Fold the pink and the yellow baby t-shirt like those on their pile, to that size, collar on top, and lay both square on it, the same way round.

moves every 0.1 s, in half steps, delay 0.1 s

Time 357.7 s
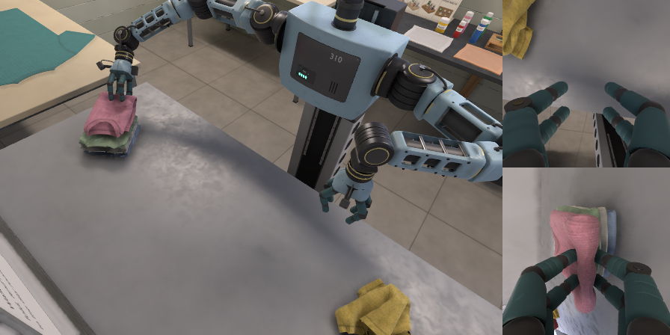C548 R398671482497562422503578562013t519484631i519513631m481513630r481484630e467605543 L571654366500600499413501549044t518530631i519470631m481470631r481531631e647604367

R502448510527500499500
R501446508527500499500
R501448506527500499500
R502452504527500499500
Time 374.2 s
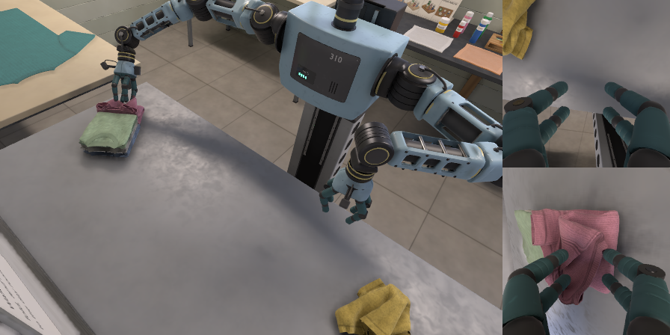C548 R396681496497575434503566575042t519471631i519529632m481529631r481471631e466607542 L571654366500600499413501549044t518530631i519470631m481470631r481531631e647605367

R501494483497500500500
R501490486
R502488488
R500484490
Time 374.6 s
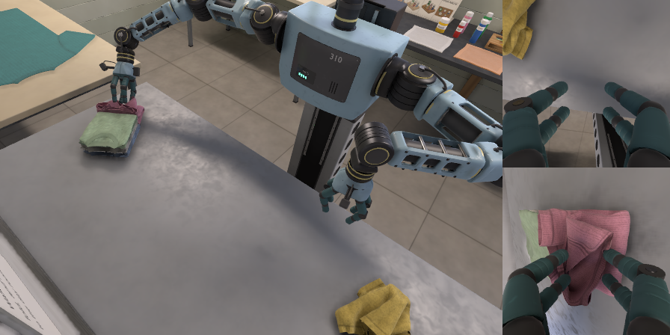C548 R396681493497575433503567574042t519471631i519529632m481529631r481471631e466607542 L571654366500600499413501549044t518530631i519470631m481470631r481531631e647605367

R499480492
R499478492
R502476491
R502478494
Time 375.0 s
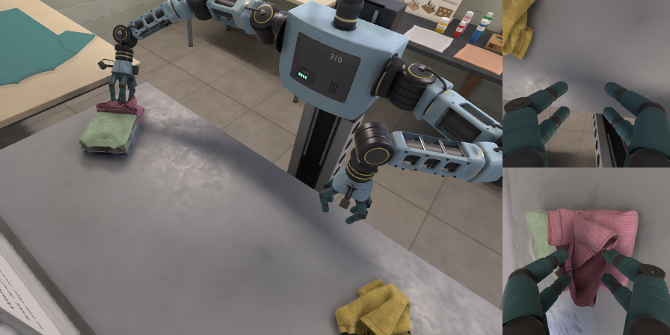C548 R396678491497574433503567574042t519471631i519529632m481529631r481471631e466606542 L571654366500600499413501549044t518530631i519470631m481470631r481531631e647605367

R502482494
hold
R501494498
hold
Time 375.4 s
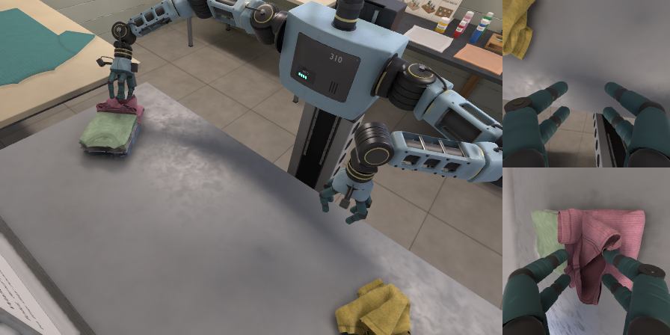C548 R396675490497574433503567574042t519471631i519529632m481529631r481471631e467605543 L571654366500600499413501549044t518530631i519470631m481470631r481531631e647605367

hold
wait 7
R503498497
R501494493
R500488487502500501500
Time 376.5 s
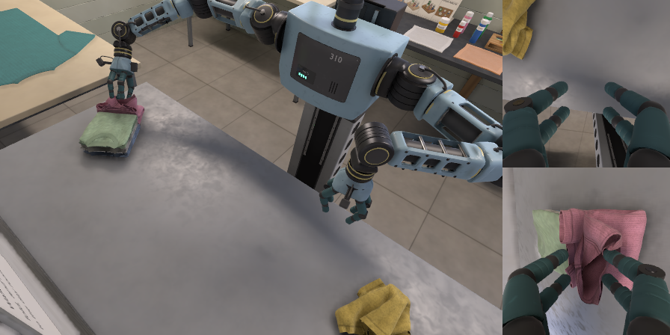C548 R396674490497574433503567574042t519471631i519529632m481529631r481471631e467605543 L571654366500600499413501549044t518530631i519470631m481470631r481531631e647605367

R500482482
R500480477504502501500
R500478474
R500480472
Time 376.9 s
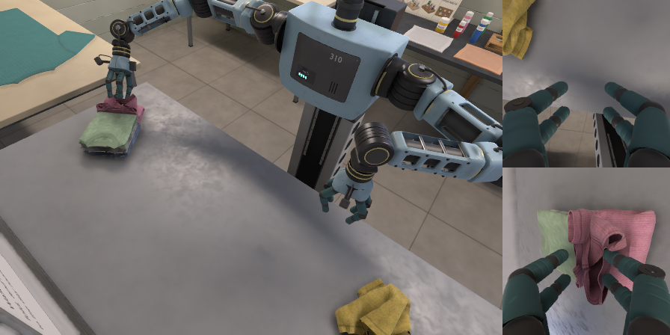C548 R396672487497575434503566575042t519471631i519529632m481529631r481471631e467604543 L571654366500600499413501549044t518530631i519470631m481470631r481531631e647605367

R498482470503500500500
R500486469506500499500
R500486469
R501490470506500499500
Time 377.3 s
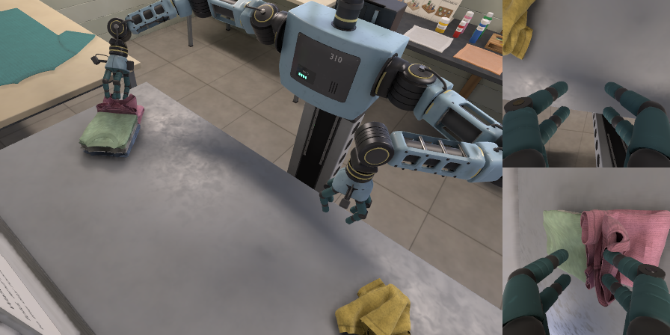C548 R396669483497577436504564577042t519471631i519529632m481529631r481471631e467604543 L571654366500600499413501549044t518530631i519470631m481470631r481531631e647605367

R500490469506500499500
R500492469506500499500
R500494469507500501500
R500494469507500501500
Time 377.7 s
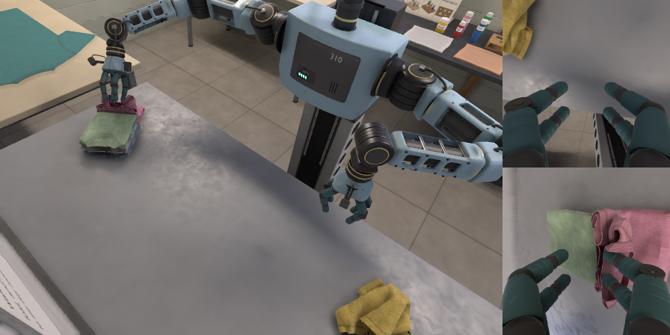C548 R396667478497579438504562579042t519471631i519529632m481529631r481471631e466605541 L571654366500600499413501549044t518530631i519470631m481470631r481531631e647605367

R500496469507500501500
R500500469507500501500
R500502469508500499500
R500504469508500499500
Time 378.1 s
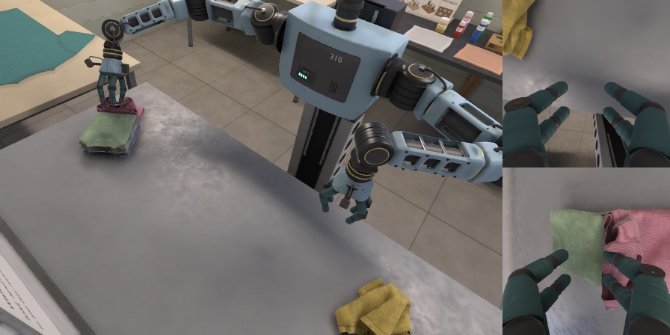C548 R395667473497581441504559581042t519471631i519529632m481529631r481471631e464606539 L571654366500600499413501549044t518530631i519470631m481470631r481531631e647605367

R500506469510500500500
R500506469510500500500
R500508469510500500500
R500508472508500499500
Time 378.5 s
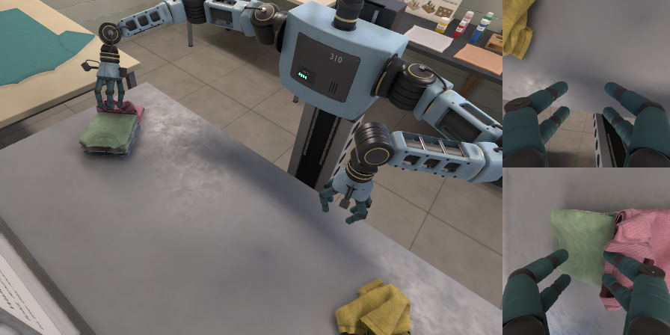C548 R395668468497584446504554584042t519471631i519529632m481529631r481471631e462608536 L571654366500600499413501549044t518530631i519470631m481470631r481531631e647605367

R500508474508500499500
R500506482
R501504486504500501500
R501504493
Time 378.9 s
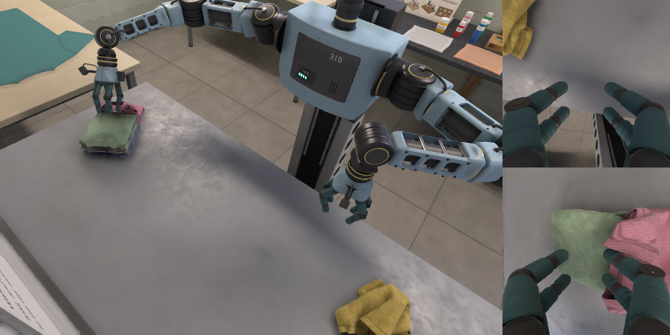C548 R395669465498586449504551586042t519471631i519529632m481529631r481471631e461609532 L571654366500600499413501549044t518530631i519470631m481470631r481531631e647605367

hold
hold
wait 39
R503498500501500498500
R503494500
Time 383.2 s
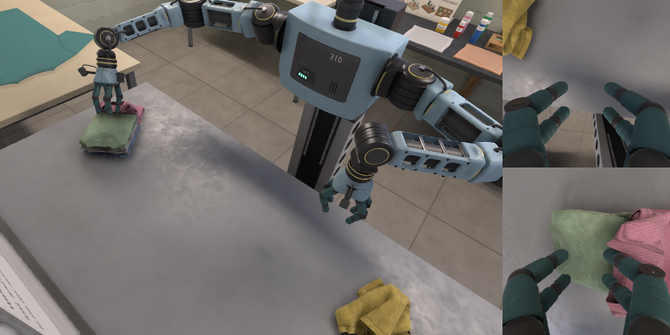C548 R395669464497586450504550586042t519471631i519529632m481529631r481471631e460610532 L571654366500600500413501549044t518530631i519470631m481470631r481531631e647605367

R501488498503500500500
R501482498506500499500
R503478497507500501500
R503474497508500499500
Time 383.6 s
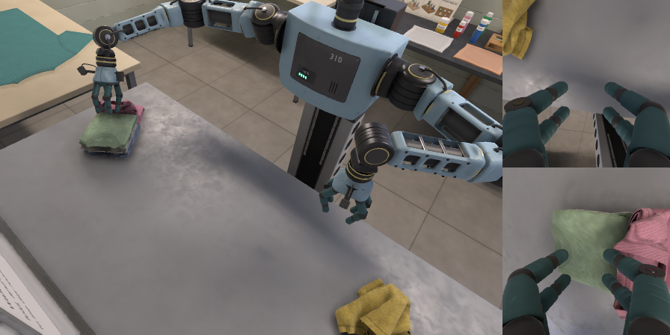C548 R395668464498587451504549587042t519471631i519529632m481529631r481471631e460610531 L571654366500600499413501549044t518530631i519470631m481470631r481531631e647605367

R503474497508500499500
R501474498508500499500
R502474501508500499500
R501474506508500499500
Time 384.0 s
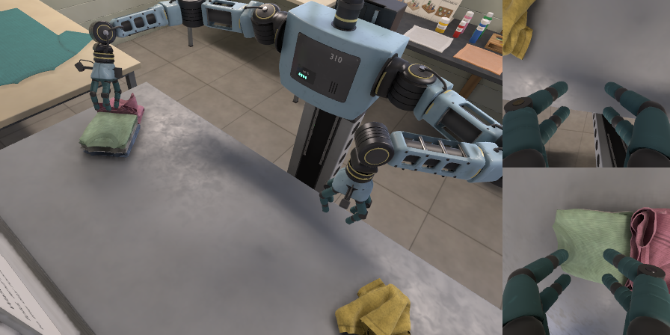C548 R395664463498589455504545589042t519471631i519529632m481529631r481471631e460609530 L571654366500600499413501549044t518530631i519470631m481470631r481531631e647605367

R502472510510500500500
R503472515510500500500
R504472521511500499500
R503474525511500499500
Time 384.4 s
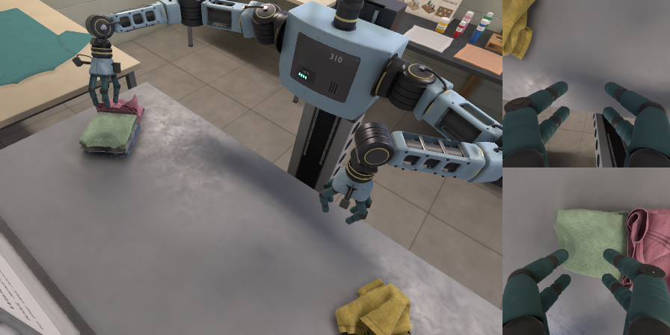C548 R395660464498591459504541591042t519471631i519529632m481529631r481471631e459608530 L571654366500600499413501549044t518530631i519470631m481470631r481531631e647605367

R503480528511500499500
R503484528508500499500
R503490531508500499500
R502496535508500499500
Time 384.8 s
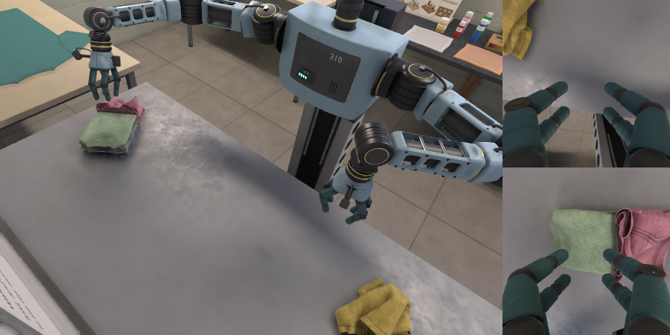C548 R395656468499593464504536593042t519471631i519529632m481529631r481471631e460607530 L571654366500600500413501549044t518530631i519470631m481470631r481531631e647605367

R503502541508500499500
R503504544508500499500
R504506549508500499500
R503506554507500501500
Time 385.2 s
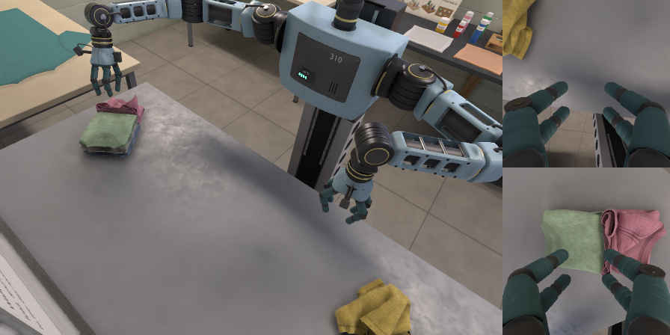C548 R395656474499595468504532595042t519471631i519529632m481529631r481471631e460606532 L571654366500600500413500549044t518530631i519470631m481470631r481531631e647605367

R503508554507500501500
R501508555507500501500
R504508552
R504510549506500499500
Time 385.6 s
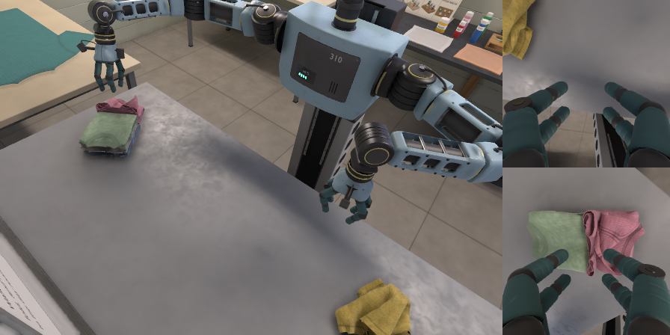C548 R395657482499596472504528596042t519471631i519529632m481529631r481471631e462605536 L571654366500600500413500549044t518530631i519470631m481470631r481531631e647605367

R503510544506500499500
R504512539506500499500
R502514532506500499500
R503520528506500499500
